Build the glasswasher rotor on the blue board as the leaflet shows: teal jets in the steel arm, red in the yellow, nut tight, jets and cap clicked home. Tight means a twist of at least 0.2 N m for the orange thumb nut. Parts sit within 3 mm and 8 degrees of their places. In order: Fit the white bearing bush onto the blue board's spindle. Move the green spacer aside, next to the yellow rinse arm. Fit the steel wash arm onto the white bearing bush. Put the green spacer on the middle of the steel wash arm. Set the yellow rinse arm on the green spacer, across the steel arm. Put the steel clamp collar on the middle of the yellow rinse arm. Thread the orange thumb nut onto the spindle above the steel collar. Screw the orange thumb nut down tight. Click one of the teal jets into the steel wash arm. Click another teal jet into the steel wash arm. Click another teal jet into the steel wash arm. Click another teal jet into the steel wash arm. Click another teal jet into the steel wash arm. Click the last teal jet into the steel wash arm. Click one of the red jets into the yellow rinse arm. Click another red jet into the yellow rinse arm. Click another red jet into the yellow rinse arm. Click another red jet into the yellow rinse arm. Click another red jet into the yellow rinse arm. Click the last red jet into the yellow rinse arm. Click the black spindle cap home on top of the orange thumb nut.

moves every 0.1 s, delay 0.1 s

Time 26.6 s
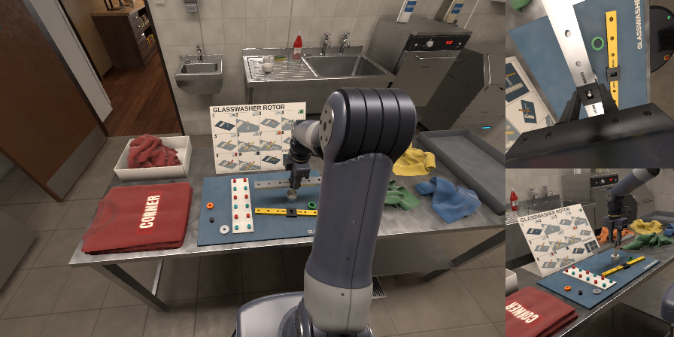C545 R538651377501600500509500400036e535542310 E494545

hold
R501500499
hold
hold
R501500499
R501502499500501500500
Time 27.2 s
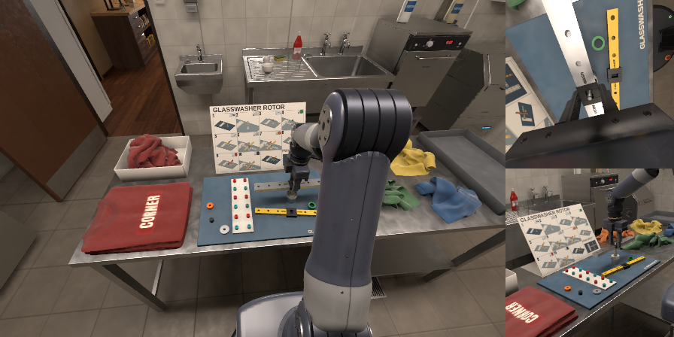C545 R538653377501600500509500400036e535542311 E494545

R501504499
R501505499
hold
hold
R500501499
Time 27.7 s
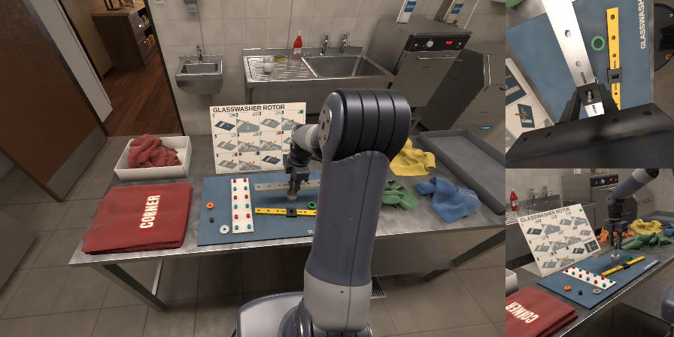C545 R539654377500600500509500400036e535542312 E494545

R499499500
R499501500
R500503499
hold
R500500499
hold
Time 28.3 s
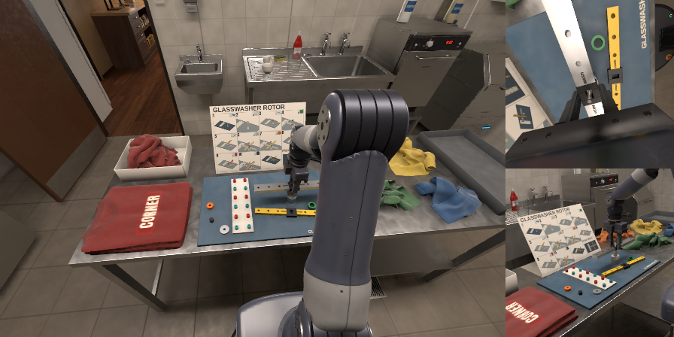C545 R538655377501600500509500400036e535543312 E494545

hold
R501504499
R501510499
R501514499
R500514500
R500512499
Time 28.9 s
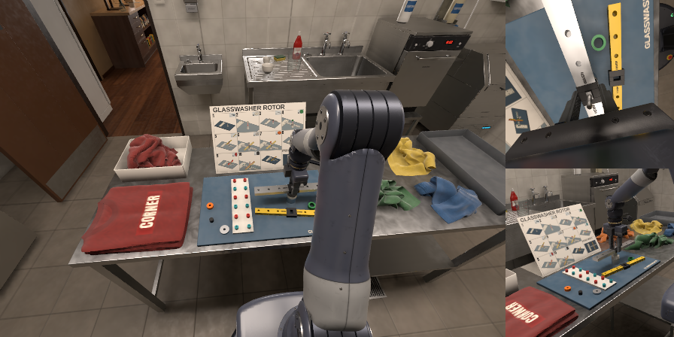C545 R538660377501600500509500400036e535545315 E494545

R501509499
R501506499
R500504500
R500502499
hold
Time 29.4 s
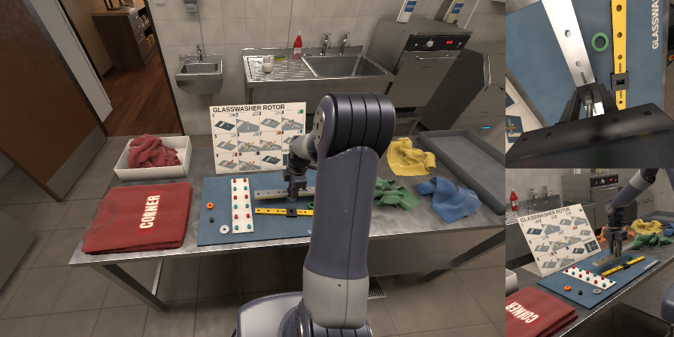C545 R538664377501600500509500400036e535546317 E494545

hold
R500499499
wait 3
R501500500500500500514
R501500500500500500508
hold
R500499499
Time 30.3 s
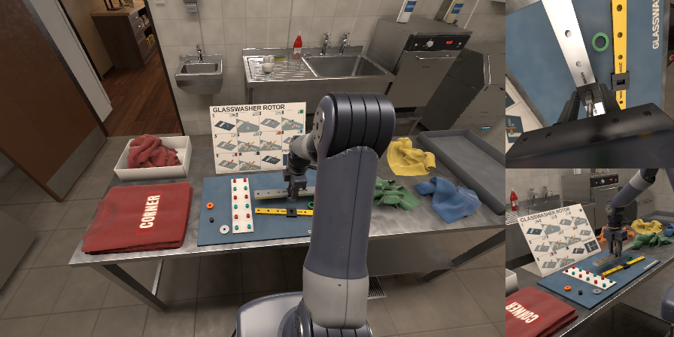C545 R539664377501600500509500400044e535546317 E494545

R500496499
R500489499
R500478499500499500500
R500464499
R503456498500494500497
